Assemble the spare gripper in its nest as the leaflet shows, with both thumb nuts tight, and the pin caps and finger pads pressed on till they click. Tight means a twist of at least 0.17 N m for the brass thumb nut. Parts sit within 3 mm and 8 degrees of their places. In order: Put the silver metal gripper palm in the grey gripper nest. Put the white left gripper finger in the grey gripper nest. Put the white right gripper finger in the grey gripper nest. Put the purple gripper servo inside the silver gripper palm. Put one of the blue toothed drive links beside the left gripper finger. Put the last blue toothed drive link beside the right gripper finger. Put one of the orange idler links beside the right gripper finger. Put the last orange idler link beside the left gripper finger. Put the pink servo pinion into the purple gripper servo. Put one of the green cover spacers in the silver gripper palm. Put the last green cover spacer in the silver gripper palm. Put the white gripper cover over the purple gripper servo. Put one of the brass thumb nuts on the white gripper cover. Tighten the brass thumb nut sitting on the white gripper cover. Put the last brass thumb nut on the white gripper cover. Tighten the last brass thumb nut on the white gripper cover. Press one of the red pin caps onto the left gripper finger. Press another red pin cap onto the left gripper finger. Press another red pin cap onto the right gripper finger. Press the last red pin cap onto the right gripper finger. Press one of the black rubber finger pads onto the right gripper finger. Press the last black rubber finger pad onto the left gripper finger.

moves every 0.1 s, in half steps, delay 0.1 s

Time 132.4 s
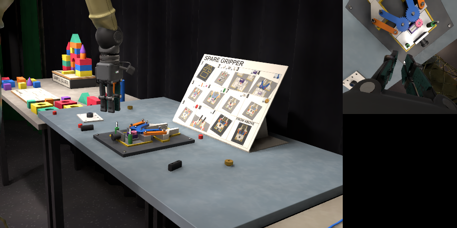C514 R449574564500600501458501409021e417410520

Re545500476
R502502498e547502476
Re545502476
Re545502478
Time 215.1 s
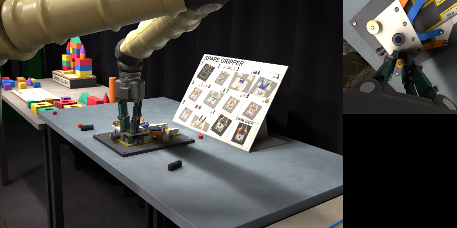C514 R469585536500600500592500462020e513485433

R497500504500600500500
R497500504500600500500e502502500
R497500504500600500500
R497500504502600500500e498496502
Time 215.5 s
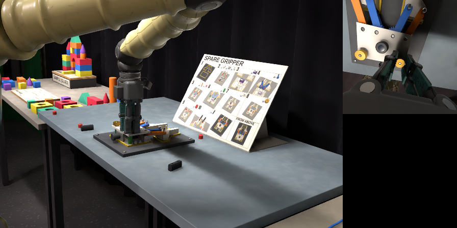C514 R469585536500600500541500409020e513484433

R497500504500600498500e499498504
R497500504500598498500
R497500504502588500500e500500502
R497500504502550500500
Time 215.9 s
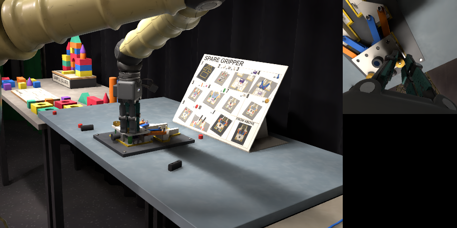C514 R469585536500600500468500405020e512483433

R497500504502516500500
hold
hold
R500500502500500500500
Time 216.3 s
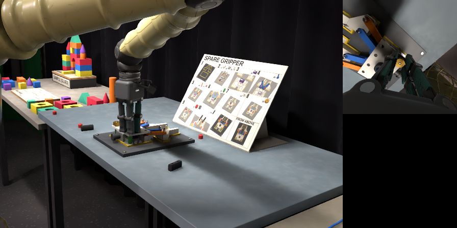C514 R469585536500600500447500415020e513483433

hold
hold
hold
R500500500
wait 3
R498500502502458500510
R497500504502418500509e500504500
R497500504500404500500
